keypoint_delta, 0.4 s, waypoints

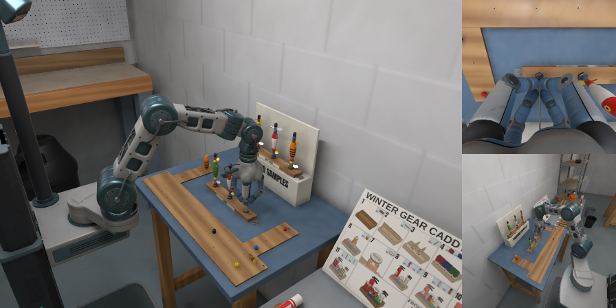R 62 709 991, 0 100 0, 17 0 99, 9, tips 0 -13 158, 13 0 158, 0 15 157, -14 0 158. Base. Camera 784, 0 47 88, 100 -1 0

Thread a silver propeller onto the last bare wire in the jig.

R499443500498501486503501514t500493500i509500500m500506500r492500500 B500500500
